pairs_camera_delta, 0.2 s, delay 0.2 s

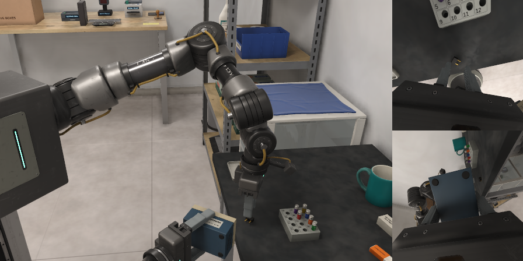R 25 214 783, 70 -33 64, 0 89 46, 70. L 140 202 942, -2 89 45, -36 42 -84, 32. Camera 665, 0 -89 -46

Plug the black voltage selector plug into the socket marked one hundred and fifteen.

R: position x=-1 y=-2 z=-1 rotation rx=+0.1 ry=+0.1 rz=-0.3 grip=-10 | L: position x=+4 y=-3 z=+6 rotation rx=-1.2 ry=-24.7 rz=-10.7
